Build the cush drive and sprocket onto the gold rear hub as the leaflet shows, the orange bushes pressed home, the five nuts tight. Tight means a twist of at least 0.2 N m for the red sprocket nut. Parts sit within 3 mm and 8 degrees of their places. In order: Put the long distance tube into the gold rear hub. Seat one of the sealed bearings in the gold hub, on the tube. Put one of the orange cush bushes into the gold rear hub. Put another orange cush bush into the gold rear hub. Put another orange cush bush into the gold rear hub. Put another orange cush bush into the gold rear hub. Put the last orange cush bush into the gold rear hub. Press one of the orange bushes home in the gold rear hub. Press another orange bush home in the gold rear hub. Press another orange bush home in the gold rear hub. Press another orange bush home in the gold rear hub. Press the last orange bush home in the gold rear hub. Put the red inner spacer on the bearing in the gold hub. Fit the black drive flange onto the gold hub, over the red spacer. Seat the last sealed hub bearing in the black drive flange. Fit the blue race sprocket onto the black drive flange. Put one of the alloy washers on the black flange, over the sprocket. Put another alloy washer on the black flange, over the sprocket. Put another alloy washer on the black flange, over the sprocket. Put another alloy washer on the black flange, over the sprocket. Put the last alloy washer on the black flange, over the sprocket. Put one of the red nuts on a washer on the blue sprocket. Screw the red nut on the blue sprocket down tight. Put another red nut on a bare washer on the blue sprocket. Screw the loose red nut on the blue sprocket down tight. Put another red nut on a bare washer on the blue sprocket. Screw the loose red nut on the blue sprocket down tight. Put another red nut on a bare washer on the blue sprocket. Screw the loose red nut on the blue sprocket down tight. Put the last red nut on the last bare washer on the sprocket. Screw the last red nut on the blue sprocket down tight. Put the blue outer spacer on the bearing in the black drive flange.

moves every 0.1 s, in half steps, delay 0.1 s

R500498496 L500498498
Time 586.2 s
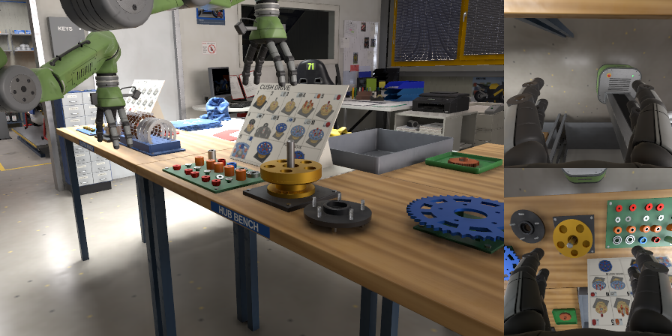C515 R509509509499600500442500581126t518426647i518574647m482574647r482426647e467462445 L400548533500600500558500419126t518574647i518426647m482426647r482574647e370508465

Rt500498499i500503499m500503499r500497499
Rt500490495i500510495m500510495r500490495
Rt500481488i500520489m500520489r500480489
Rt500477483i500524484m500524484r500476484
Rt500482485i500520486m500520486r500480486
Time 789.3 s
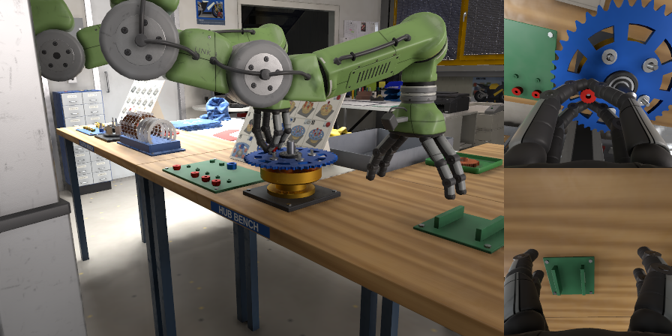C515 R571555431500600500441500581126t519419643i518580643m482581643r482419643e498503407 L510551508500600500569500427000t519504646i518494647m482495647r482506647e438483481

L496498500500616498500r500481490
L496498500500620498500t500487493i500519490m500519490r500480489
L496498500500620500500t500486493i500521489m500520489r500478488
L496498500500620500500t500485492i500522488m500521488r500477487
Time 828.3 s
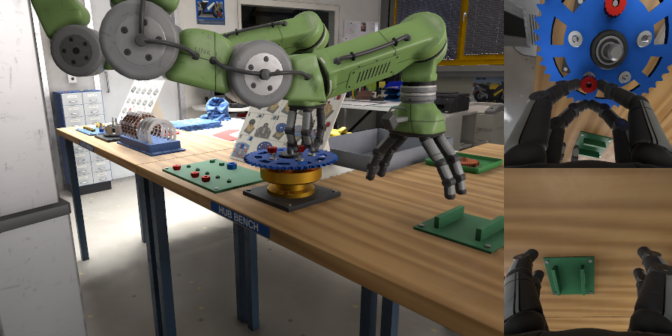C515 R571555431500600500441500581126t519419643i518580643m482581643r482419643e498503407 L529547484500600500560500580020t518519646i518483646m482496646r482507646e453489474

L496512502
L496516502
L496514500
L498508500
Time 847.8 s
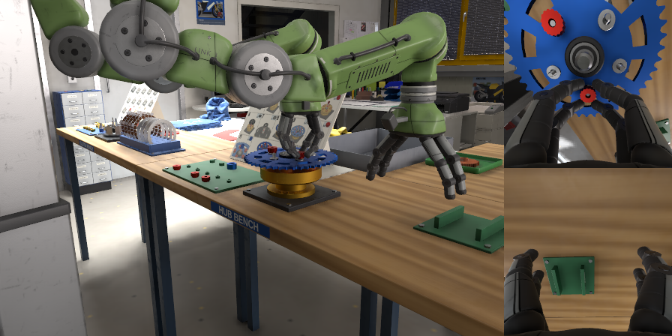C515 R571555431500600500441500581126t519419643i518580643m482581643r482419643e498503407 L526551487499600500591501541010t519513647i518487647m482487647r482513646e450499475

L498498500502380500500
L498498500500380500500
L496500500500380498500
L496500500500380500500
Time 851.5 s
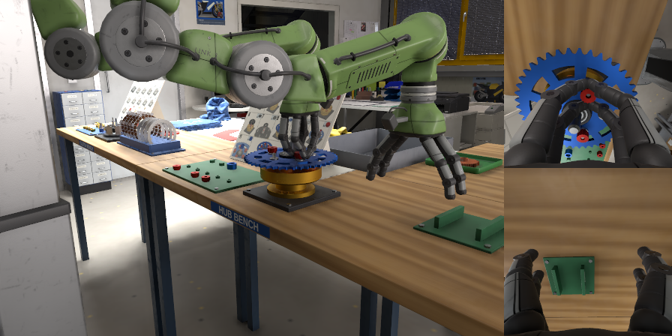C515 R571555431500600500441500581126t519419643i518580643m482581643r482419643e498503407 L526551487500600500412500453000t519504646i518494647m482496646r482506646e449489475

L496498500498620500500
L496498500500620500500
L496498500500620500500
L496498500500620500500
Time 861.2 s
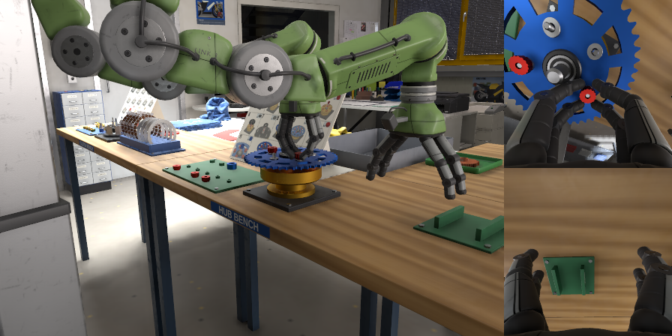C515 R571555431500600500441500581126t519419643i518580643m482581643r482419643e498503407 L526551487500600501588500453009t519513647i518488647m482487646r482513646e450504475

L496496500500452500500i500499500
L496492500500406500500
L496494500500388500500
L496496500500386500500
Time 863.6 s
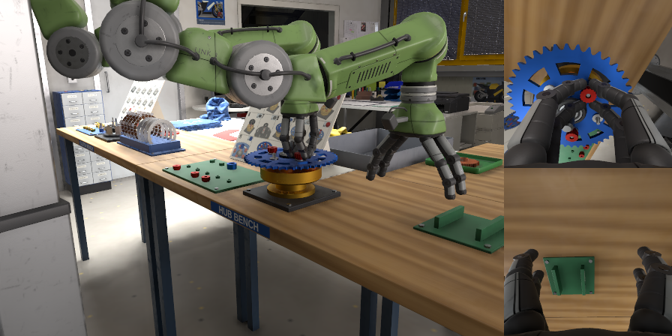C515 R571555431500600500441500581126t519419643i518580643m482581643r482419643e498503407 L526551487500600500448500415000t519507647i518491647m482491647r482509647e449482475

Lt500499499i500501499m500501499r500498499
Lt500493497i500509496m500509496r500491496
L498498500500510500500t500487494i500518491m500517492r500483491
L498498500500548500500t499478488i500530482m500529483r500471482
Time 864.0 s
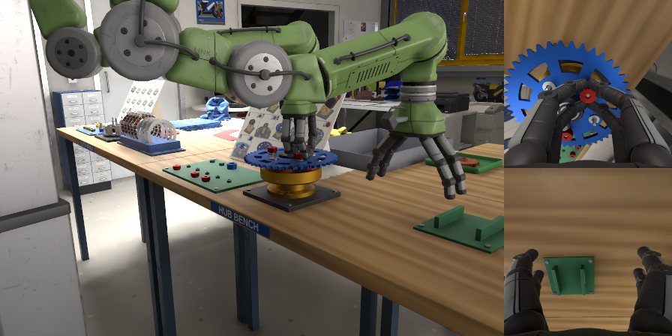C515 R571555431500600500441500581126t519419643i518580643m482581643r482419643e498503407 L526552487500600500447500415000t519505646i518493646m482494646r482506646e449482475

L496498500500588500500t499472481i500539472m500538473r500462472
L496498500500608500500t499471480i500541469m500539470r500459469
L496498500500612500500t499468476i500544463m500542464r500456463
L496498500500614500500t499466473i500547458m500545459r500453457
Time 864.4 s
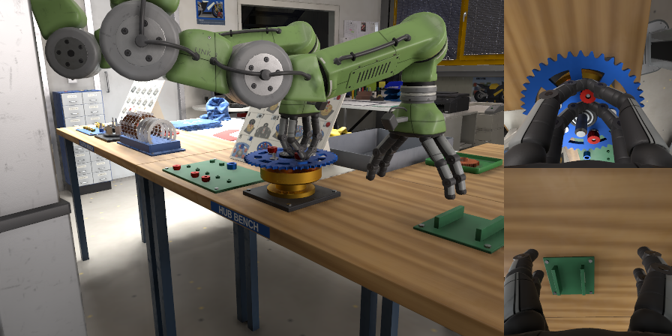C515 R571555431500600500441500581126t519419643i518580643m482581643r482419643e498503407 L526552487500600500404500472000t519503646i518494646m482496645r482505646e449485475

L496498500500614500500t500465471i500548455m500546456r500452454
L496498500500612500500m500545457r500453455
L496498500500612500500m500545458
L496498500500614500500
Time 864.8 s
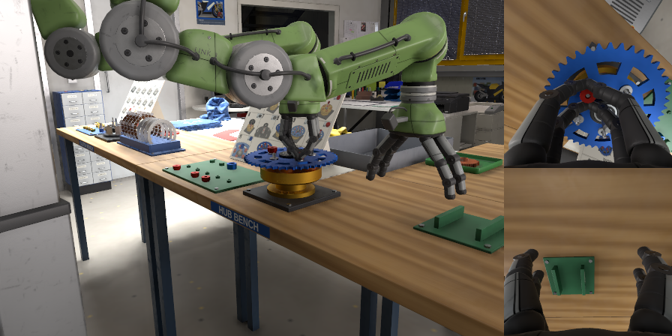C515 R571555431500600500441500581126t519419643i518580643m482581643r482419643e498503407 L526552487500600500415500553000t520500644i518494645m482498644r482504645e449489475

L498498500500614500500t498468474
L498498500500612500500
L496498500500612500500m500544459
L496498500500612500500i500549455
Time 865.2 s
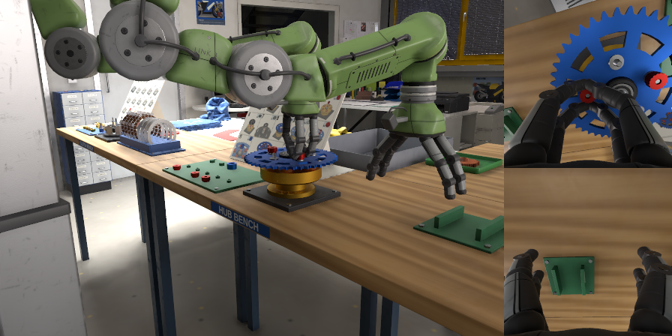C515 R571555431500600500441500581126t519419643i518580643m482581643r482419643e498503407 L526552487500600500483500599000t519501644i518493646m482498644r482505646e449492475

L496498500500612500500
L496498498500612500500t500471477i500549454
L496498498500614500500i500550453
L496498500500614500500t499473479i500549456m500542462r500453457
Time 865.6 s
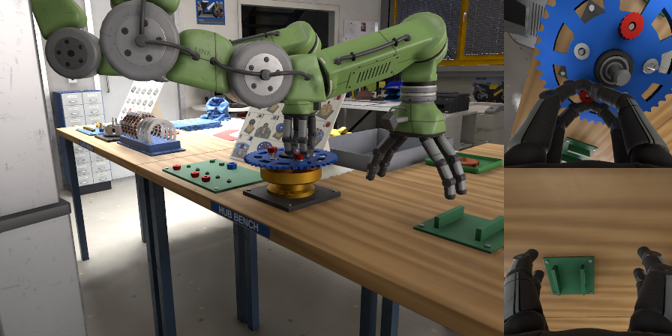C515 R571555431500600500441500581126t519419643i518580643m482581643r482419643e498503407 L526552487499600500562500578000t519497642i518492647m482498644r482506646e450496475

L496498500500612500500
L496498500500612500500t499472478i500551452m500544459r500451453
L498500502500614500500t499475481i500549457m500541464r500454459
L498500502500612500500t499472477i500552451m500543459r500452453
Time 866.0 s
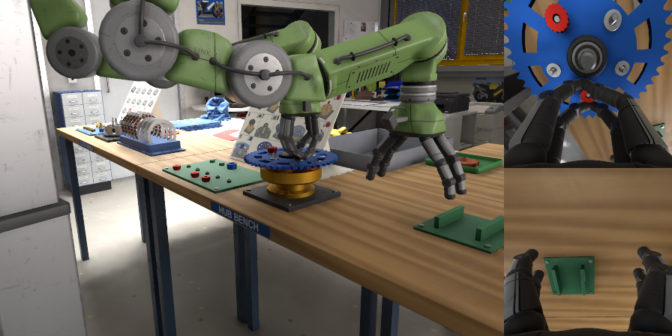C515 R571555431500600500441500581126t519419643i518580643m482581643r482419643e498503407 L526552487500600501600500506000t519497641i518491648m482499643r482505646e450499475

L496498500500606500500t499472478
L496500502500566500500
L498502500498524500500m500543460
Lm500542460
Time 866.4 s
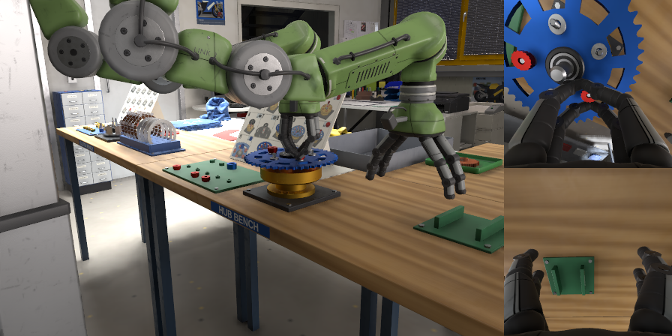C515 R571555431500600500441500580126t519419643i518580643m482581643r482419643e498503407 L525551487500600500590500457000t519497641i518491648m482499643r482506647e450501475

Le506540500
hold
Lm500542461
Li500551452r500451453
Lt499481487i500543467m500533475r500459468
Lt499500499i500519488m500510494r500483489
Lt499515505i500499498m500490503r500503499
Lt499516505i500496499m500487504r500506500
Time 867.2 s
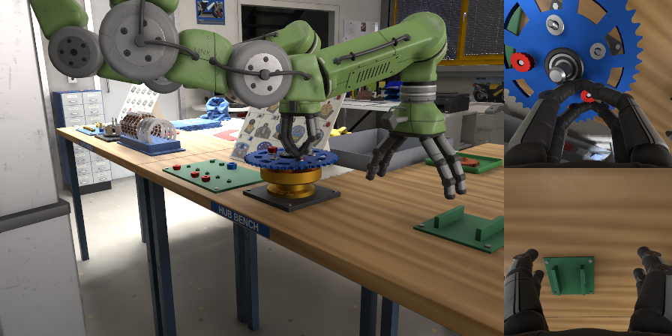C515 R571555431500600500441500581126t519419643i518580643m482581643r482419643e498503407 L525552487500600500590501456000t519501642i518491647m482499643r482507646e450501475

Li500495500m500487504r500507501
Lt500508502m500490502r500506501
Lt500502500m500496500r500503500
L496496500m500499500r500501500
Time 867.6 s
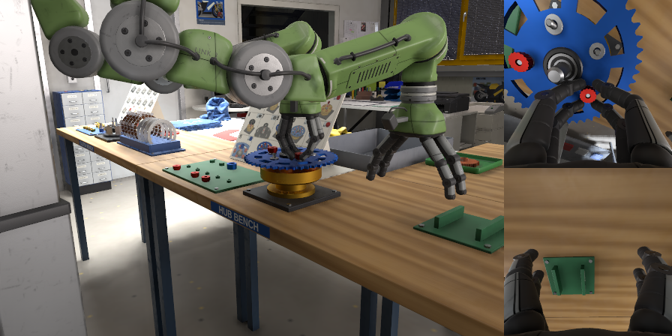C515 R571555431500600500441500581126t519419643i518580643m482581643r482419643e498503407 L526552487500600500590500457009t519514646i518489646m482485647r482514647e450501475

L498482500500494498500m500501500
L498470500500486498500t500503500i500493500m500498500r500503499
L500472500500462500500t500509501i500490500m500492500r500508500
L502482500500436500500m500491500r500509500
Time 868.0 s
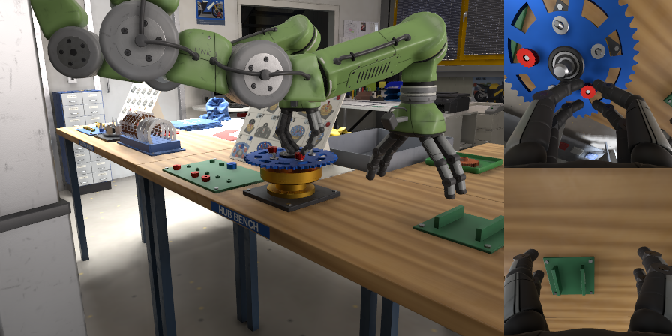C515 R571555431500600500441500581126t519419643i518580643m482581643r482419643e498503407 L526547487500600500595500470018t519517646i518483647m482484646r482516646e450498475

L506488498500416500500t500506500
L506492498500404500500m500497500r500503500
L506494498500402500500
L504496498500400500500
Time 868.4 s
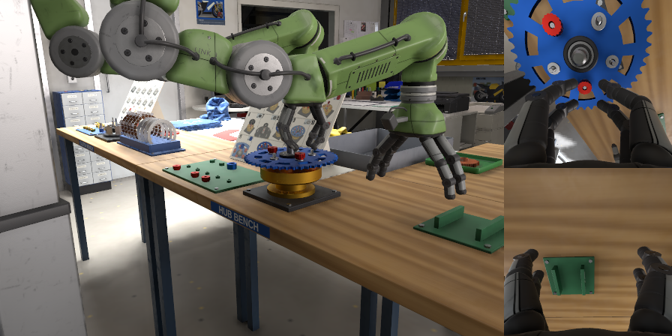C515 R571555431500600500441500581126t519419643i518580643m482581643r482419643e498503407 L528546487500600500593500536030t519523646i518477647m482477647r482523647e452494475

L504496498500400500500
L506496500500400500500
L506498498500408500500
L504500498500418500500
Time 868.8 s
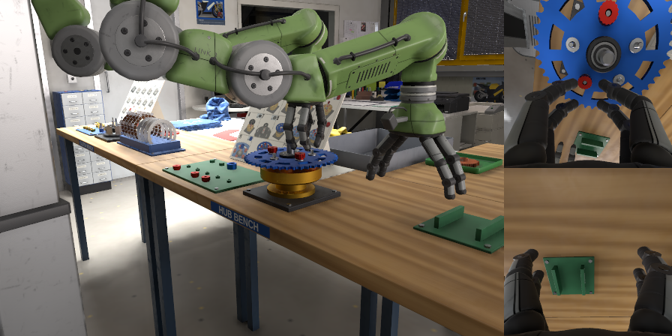C515 R571555431500600500441500581126t519419643i518580643m482581643r482419643e498503407 L529545487499600500546500589030t519523646i518477647m482477647r482523647e453489475

L500506498500442500500
L500510500500466500500
L498508500500484500500
hold
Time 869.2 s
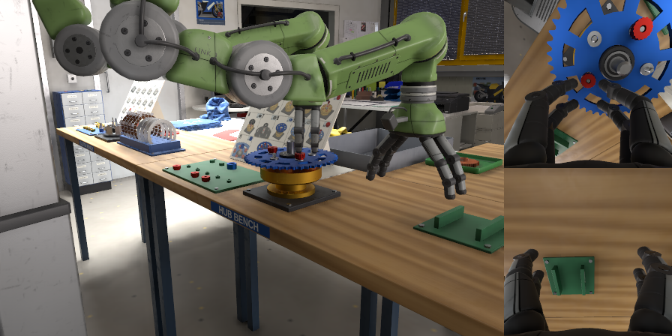C515 R571555431500600500441500581126t519419643i518580643m482581643r482419643e498503407 L530547486499600500517500599030t519523646i518477647m482477647r482523647e454488475

hold
hold
L496510500
L498518500t500498500i500503500m500503500r500497500
L496514500t500495500i500505500m500505500r500495500
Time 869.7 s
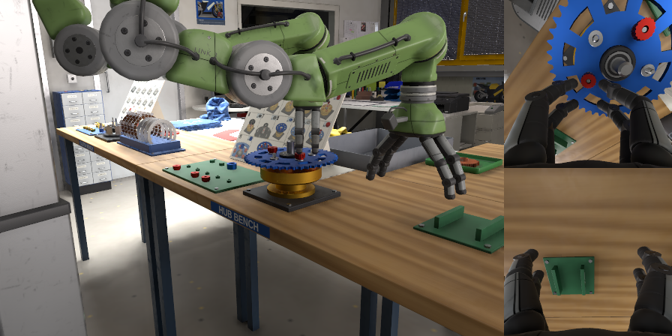C515 R571555431500600500441500581126t519419643i518580643m482581643r482419643e498503407 L530549486499600500517500599030t519523646i518477647m482477647r482523647e454489475

Li500505500r500495500
Lt500495500i500506500m500505500r500495500
L498498500t500501500i500501500m500505500r500495500
Lm500505500r500495500
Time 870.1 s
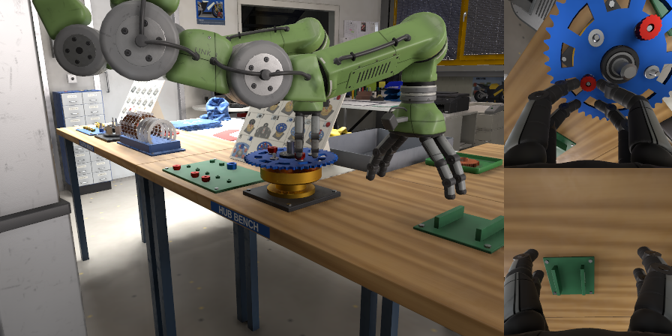C515 R571555431500600500441500581126t519419643i518580643m482581643r482419643e498503407 L530550486499600500517500599022t519519647i518481647m482483647r482517647e454489475

Lm500505500r500495500
Lm500505500r500495500
Lm500505500r500495500
Lm500505500r500495500
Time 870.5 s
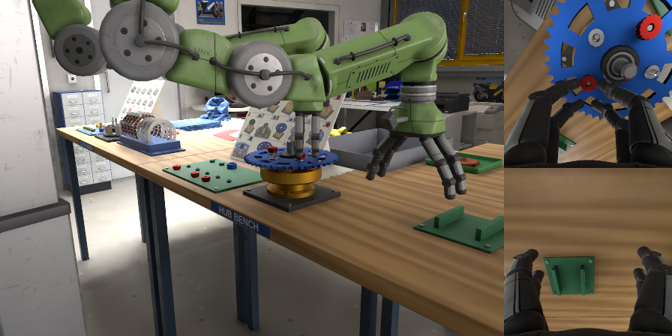C515 R571555431500600500441500581126t519419643i518580643m482581643r482419643e498503407 L530550486499600500517500599024t519521647i518481647m482488647r482512647e454489475

Lm500505500r500495500
Lm500505500r500495500
Lt500492497i500513495m500510495r500489495
Lt500476489i500534482m500530480r500470480
